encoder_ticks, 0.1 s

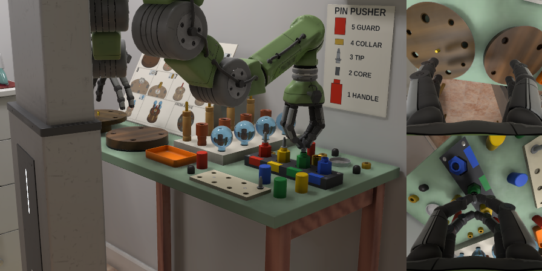R joints -16 -13 53 70 124 143 -22, 460 -86 85, -1 0 -100, -95 31 1, 3, tips 18 -8 147, 18 11 147, -18 6 145, -18 -5 145. L joints 69 -35 67 81 60 -148 102, 196 494 109, 0 0 -100, 34 -94 0, 126, tips 18 74 147, 18 -74 147, -18 -74 147, -18 74 147. Torso joints 750. Base. Camera -422 -1125 448, 49 84 -25, 86 -50 0
1862,1900,2648,2847,3458,3673,1799,3,18,-8,147,18,11,147,-18,6,145,-18,-5,145,2830,1647,2810,2972,2736,360,3206,126,18,74,147,18,-74,147,-18,-74,147,-18,74,147,750,0,0,2048

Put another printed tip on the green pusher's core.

1863,1904,2634,2851,3468,3659,1809,0,18,2,142,18,-6,140,-18,-5,140,-18,5,140,2831,1647,2810,2972,2736,359,3206,126,18,74,147,18,-74,147,-18,-74,147,-18,74,147,750,0,0,2048
